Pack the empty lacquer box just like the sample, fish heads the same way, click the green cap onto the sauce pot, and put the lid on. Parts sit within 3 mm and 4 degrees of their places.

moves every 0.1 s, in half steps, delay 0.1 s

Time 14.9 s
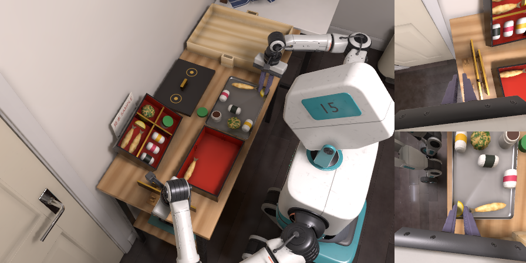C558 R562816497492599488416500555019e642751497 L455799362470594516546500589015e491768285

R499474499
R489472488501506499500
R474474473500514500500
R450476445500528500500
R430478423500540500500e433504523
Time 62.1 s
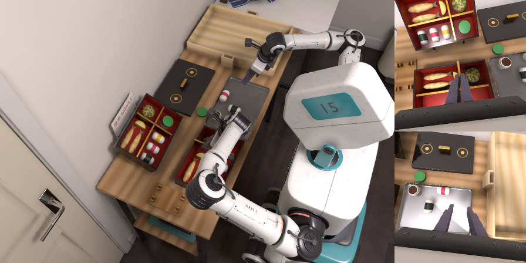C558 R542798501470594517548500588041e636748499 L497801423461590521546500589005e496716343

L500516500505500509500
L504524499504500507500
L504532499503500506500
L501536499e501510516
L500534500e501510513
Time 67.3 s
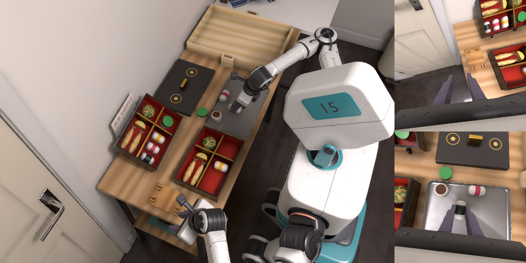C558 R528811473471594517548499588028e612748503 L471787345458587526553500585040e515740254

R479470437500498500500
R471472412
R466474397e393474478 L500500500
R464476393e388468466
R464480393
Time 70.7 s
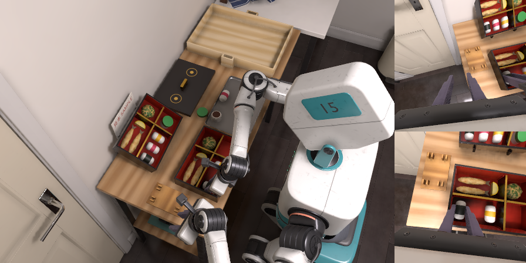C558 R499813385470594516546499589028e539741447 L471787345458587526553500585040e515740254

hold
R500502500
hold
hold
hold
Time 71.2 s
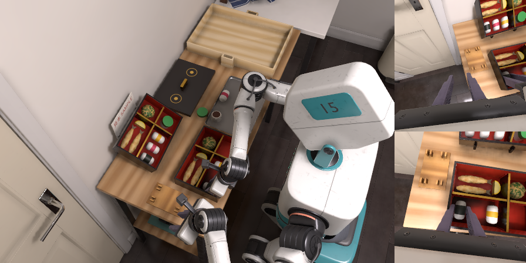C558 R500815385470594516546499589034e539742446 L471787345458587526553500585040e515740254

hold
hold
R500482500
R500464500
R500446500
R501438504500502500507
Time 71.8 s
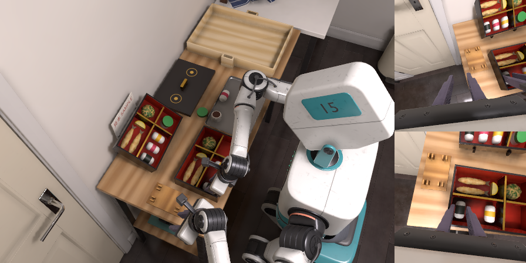C558 R500810385470594516546500589034e539740447 L471787345458587526553500585040e515740254

R502454517500508500500
R506480538500516500500
R514494578500530500500
R519496612500544500500
R523496628500552500500
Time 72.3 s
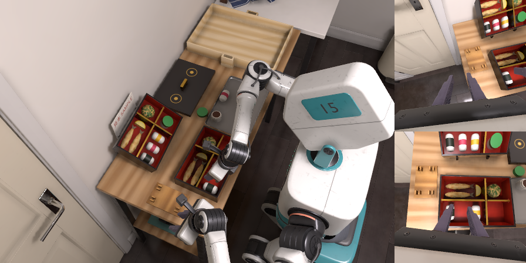C558 R502801398472594521560500580041e542735453 L471787344458587526553500585040e515740254

R525498631501556499500
R527498632501556499500
R525500634501554499500
R527502632501554499500e559502568
R525504631500554500500e562482557
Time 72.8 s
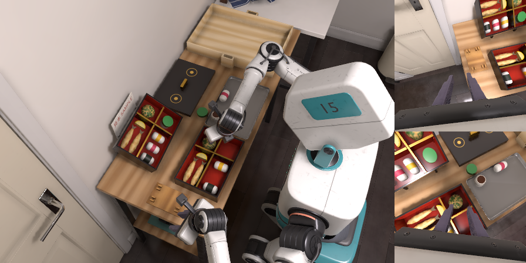C558 R508801434486594531592500539041e555736475 L471787345458587526553500585040e515740254

R524504629500554500500e564478550
R525504628500556500500
R527506629501556499500
R527508629501554499500
R525510625501552499500
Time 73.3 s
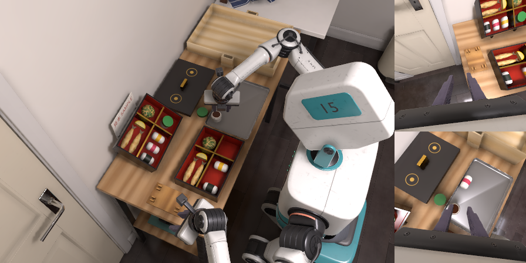C558 R515802470504594533599500488041e572735489 L471787345458587526553500585040e515740254

R524510615503548500500
R516510584503536500500
R510510551501522501500
R504506524501510501500
hold
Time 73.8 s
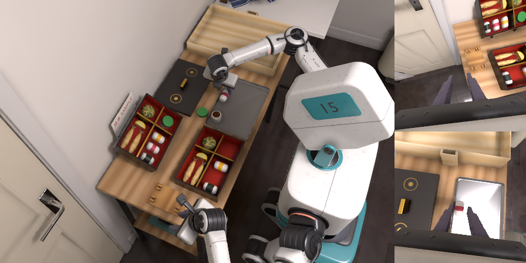C558 R520805493515594530589500455041e581738495 L471787345458587526553500585040e515740254

hold
hold
hold
R499516499
R499532499
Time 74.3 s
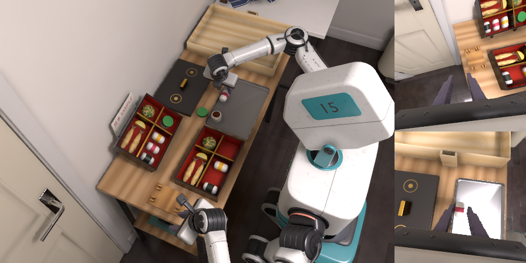C558 R520805493515594531589500455041e581738495 L471787345458587526553500585040e515740254

R499540499500500497500
R500538500
R500528500500500500500
R500516500501500501487e500500500
hold
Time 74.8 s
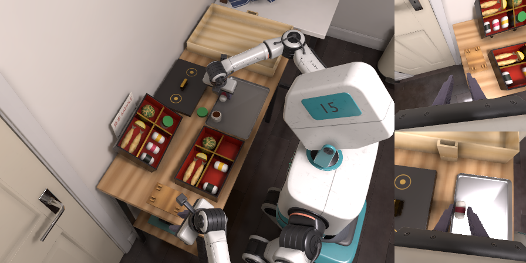C558 R519814493516594531589500455041e580742495 L471787345458587526553500585040e515740254

hold
R500500500
hold
hold
R500498500
R500488500
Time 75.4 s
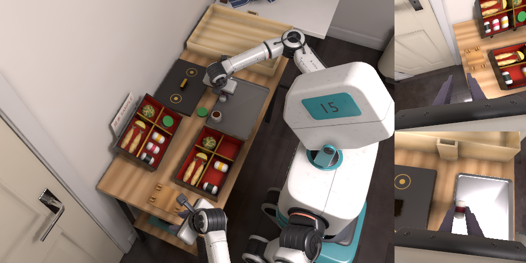C558 R519815493516594531589500455029e580742495 L471787345458587526553500585040e515740254

R500474497500498500500
R497466486500492500500
R494466467500486500500
R489470433499470499500
R484472405499456499500
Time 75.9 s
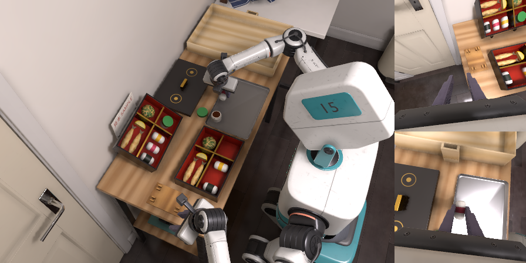C558 R519808489514594532592500460029e580739494 L471787345458587526553500585040e515740254

R481472391500450500500
R481476385500450500500e460478472
R480480384500448500500e458474468
R481482382499448499500
R481486382499448499500
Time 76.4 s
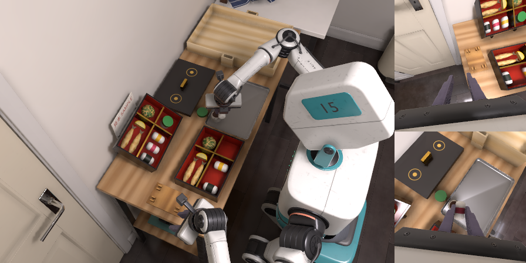C558 R514801460498594535600500505029e570733487 L471787345458587526553500585040e515740254

R480486384499448501500
R481490382499448501500
R481492382497448500500
R480496381499448499500
R481496382500448500500
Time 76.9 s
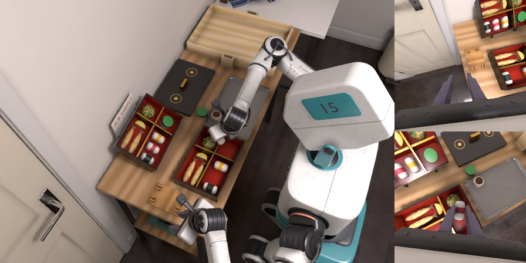C558 R509798428482594530585500552029e556730474 L471787345458587526553500585040e515740254

R483498384499450501500
R484502391497454500500
R489506419499466499500
R493508452499478501500
R496512479499490501500
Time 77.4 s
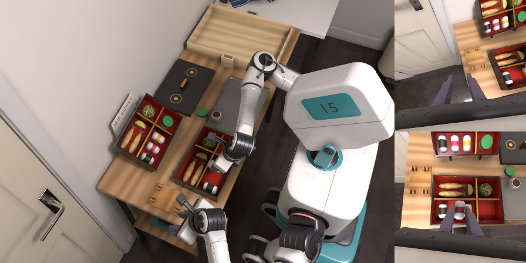C558 R505798399472594520556499583029e545730457 L471787345458587526553500585040e515740254

R499514493
R499510499
hold
hold
hold
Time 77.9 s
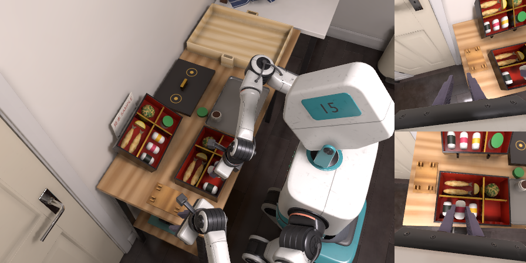C558 R505801396471594518552500586029e544732456 L471787345458587526553500585040e515740254

hold
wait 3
R503508503
R503520503500502500500
R503534503
R501546499
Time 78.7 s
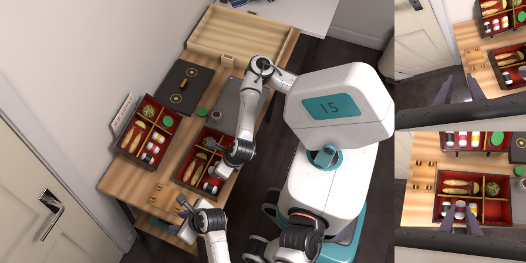C558 R505804396471594518553500585029e544733456 L471787345458587526553500585040e515740254

R501546499
R500540500e497510500
R500528500e497508497
R500516500500500500505
R500508500
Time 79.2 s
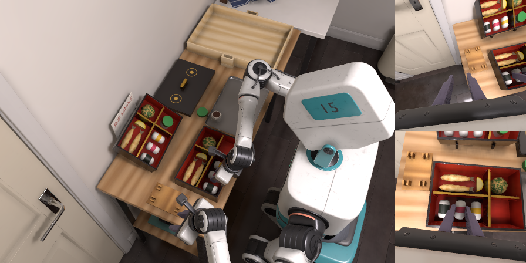C558 R505814396471594518553500585029e543737456 L471787345458587526553500585040e515740254

hold
hold
hold
hold
R500482500
R500464500
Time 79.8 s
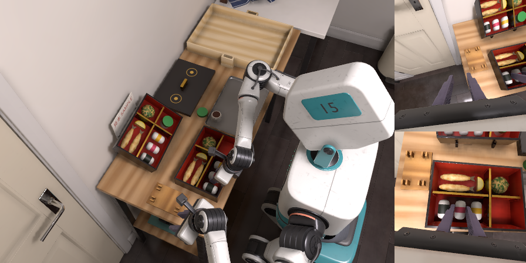C558 R505814396471594518553500585034e543738456 L471787345458587526553500585040e515740254

R500446500
R500438503500500500522
R502454520
R502478542501498501500
R504490582501496504500
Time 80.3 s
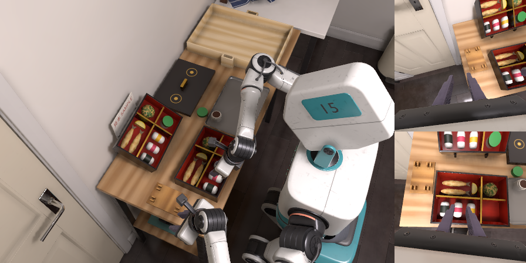C558 R506802399471594518552500585042e545732458 L471787344458587526553500585040e515740254

R504494618503496506500
R505498636503494506500
R507502640506494506500e597510601
R508504642506494506500e607514592
R507506640506494506500e611520579
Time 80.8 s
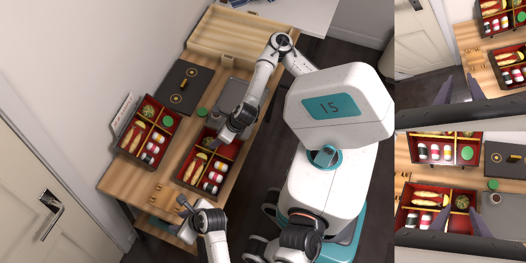C558 R507801432464591519548500588056e564733483 L471787345458587526553500585040e515740254

R508510639504494504500e615522565
R507512629504496504500
R503512596504498504500
R503514558503498503500
R501508527
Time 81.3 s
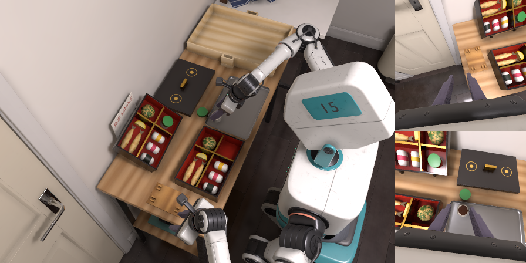C558 R508804464459589520543500590056e592739499 L471787345458587526553500585040e515740254

hold
hold
hold
R501518499
R501536499
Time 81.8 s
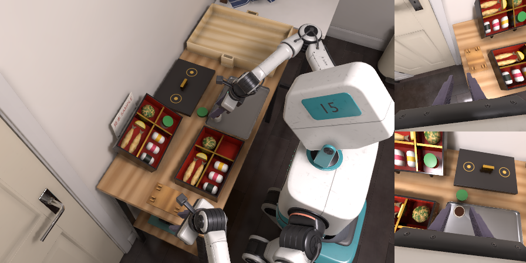C558 R508805466459589520543500590056e594741500 L471787345458587526553500585040e515740254

R500546497
R499542499
R500532500
R500518500500500500485
R500508500
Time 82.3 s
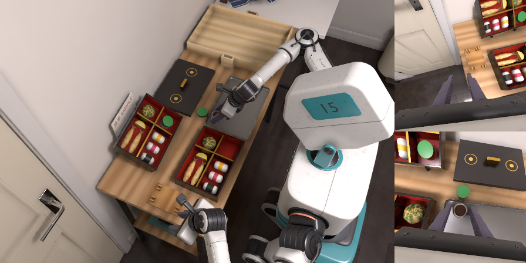C558 R508815466459589520543500590056e593745500 L471787345458587526553500585040e515740254

hold
hold
R500498500
R500486500
R500472497e503482500
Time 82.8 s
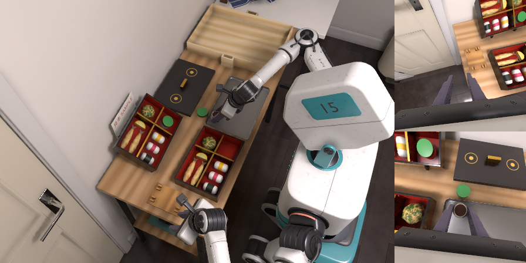C558 R508815466459589520543500590042e593746500 L471787345458587526553500585040e515740254

R505458485e497474497
R508448468
R514450437
R522460410500502500500
R525468396
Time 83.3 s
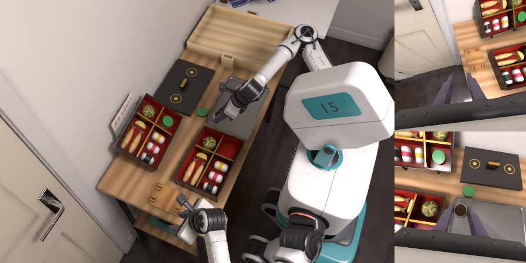C558 R511803456459589520544500590042e590740498 L471787345458587526553500585040e515740254

R527476392500502500500e424466461
R528484393499502499500e420466451
R525492402e423472446
R519502427
R511508456
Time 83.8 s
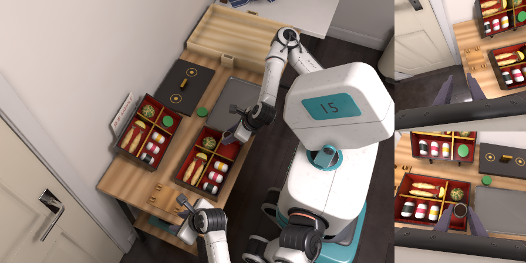C558 R518799428459589521545500589042e570731487 L471787345458587526553500585040e515740254

R506514480
R502516493
R500512500
hold
R500500500
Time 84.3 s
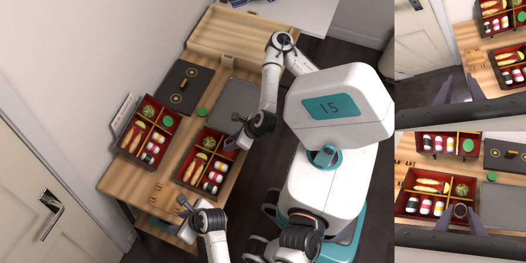C558 R519802424460589520545500589042e564732483 L471787345458587526553500585040e515740254

hold
R500500500
R499508501
R499518501
R499534501
R500546500
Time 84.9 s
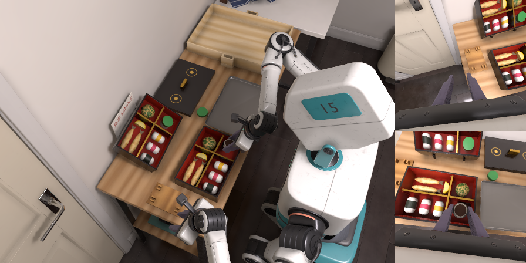C558 R519804424460589520545500589042e564733483 L471787345458587526553500585040e515740254

R500546500
R500540500
R500528500
R500516500500502500508
hold
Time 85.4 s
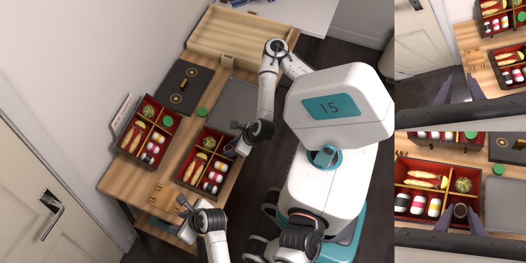C558 R519815424460589520545500589042e562740483 L471787345458587526553500585040e515740254

R500502500
hold
hold
hold
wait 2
R501480501
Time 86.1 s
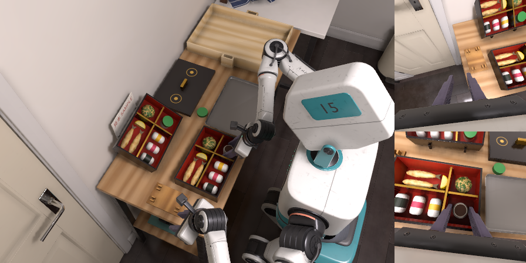C558 R519815424460589521546500589050e562740482 L471787345458587526553500585040e515740254

R501458501e508468500
R500438500
R497430503500500500508
R491444517
R481464538
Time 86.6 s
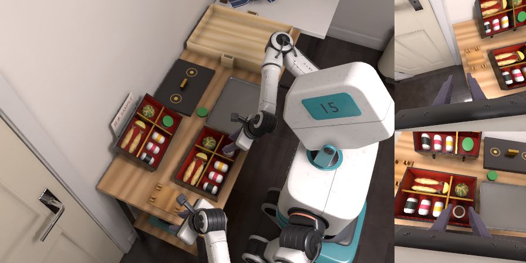C558 R518801425460589521546500589052e564733483 L471787345458587526553500585040e515740254

R463484574500498500500
R449498606499498499500
R443512623e570526544
R439520627499498499500e560526534
R441530626e545528524
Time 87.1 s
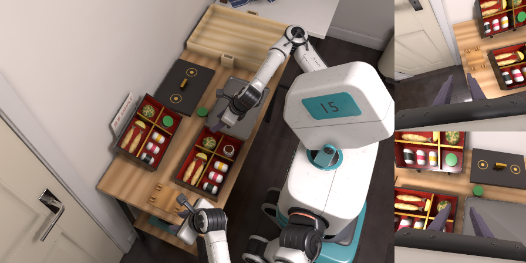C558 R506800450461590519545500589058e579735493 L471787345458587526553500585040e515740254

R444540618500498500500e528526515
R458542587e514524509
R473538553
R488524522
R496508507
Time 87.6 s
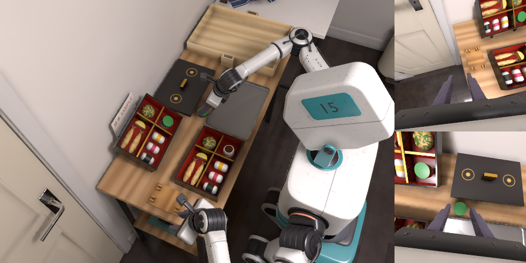C558 R495810473462591518544501590058e586742497 L471787345458587526553500585040e515740254

R500500500501500499500
hold
hold
R499512496
R497526494
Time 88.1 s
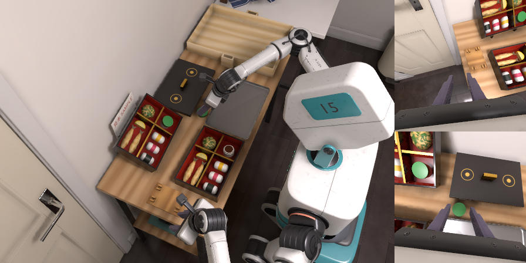C558 R495810474462591519544500590058e586743497 L471787345458587526553500585040e515740254

R499532496
R499528499
R500522500
R500514500499500501484
hold
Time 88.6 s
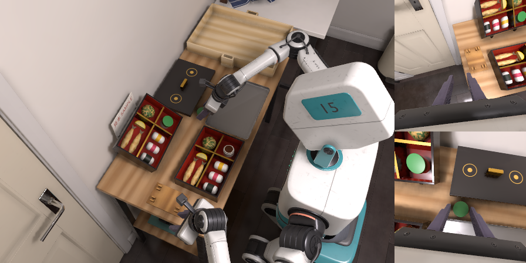C558 R494817473462591518543500590058e585746497 L471787345458587526553500585040e515740254

hold
R500500500
hold
hold
hold
hold
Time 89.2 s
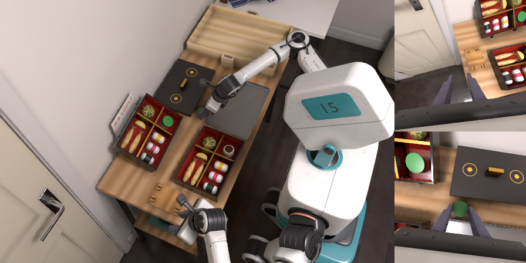C558 R494818473461590518543501590046e585746497 L471787345458587526553500585040e515740254

R500498500
R500486500
R500472497500500500494
R506460486
R515454469
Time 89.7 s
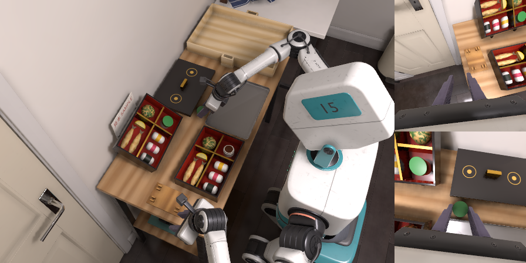C558 R495814472462591518543500590046e586745497 L471787345458587526553500585040e515740254

R530454444501502499500
R542460416e486468491
R548468402
R549474401
R550480399499502499500
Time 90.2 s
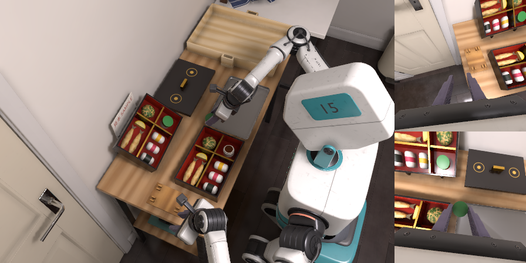C558 R505803453461590519544500590046e583738495 L471787345458587526553500585040e515740254

R550484399
R549490401
R546498409e442476456
R533504433
R521508458
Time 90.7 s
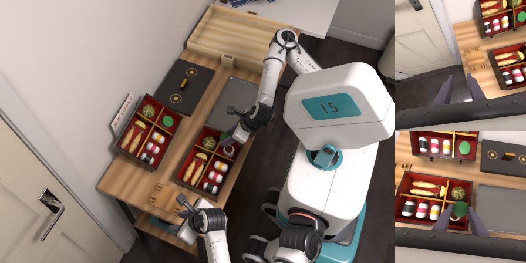C558 R518800427462590520545500589046e569732486 L471787345458587526553500585040e515740254

R510514482
R503516494
R500510500
R500504500
hold
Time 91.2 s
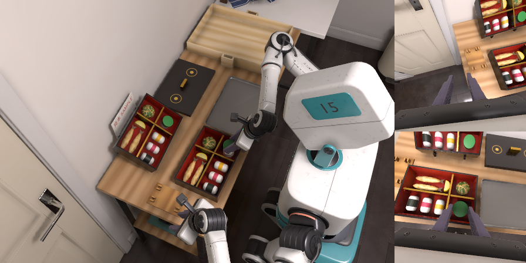C558 R520803423462591519545500589046e564732483 L471787345458587526553500585040e515740254

hold
R499508501
R500518503500502500500
R500526503
R500530500
R499526499
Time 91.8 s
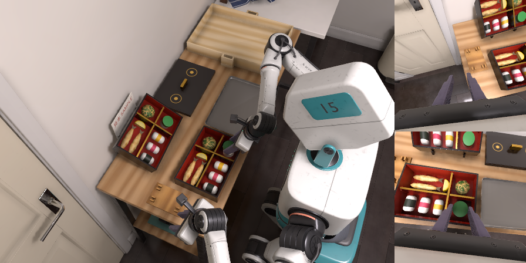C558 R520806424462591520546500589046e564735483 L471787345458587526553500585040e515740254

R500520500500500500510
R500510500500500500508
hold
hold
hold
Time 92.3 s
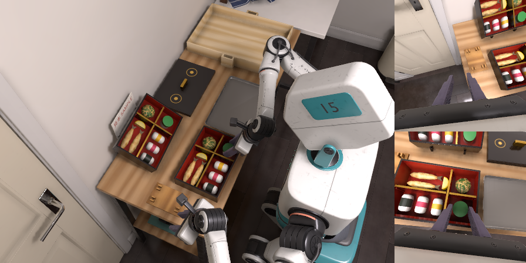C558 R520810424462590520546500589056e563737483 L471787345458587526553500585040e515740254

hold
hold
hold
R500482500
R501468501497500497500
R500476503489500480500
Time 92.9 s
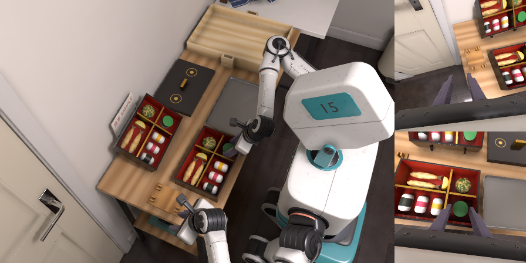C558 R520809424462591520546500589054e563737483 L471787345458587526553500585040e515740254

R499490501480500459463
R499502499474500450500
R499508499474500453460
R500506500484500471460
hold
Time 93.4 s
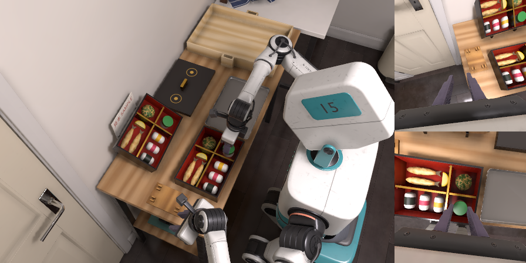C558 R520807424496600503546500589031e564739485 L471787345458587526553500585040e515740254

hold
R500502500500500500500
R500508500
R500516500
R500518500
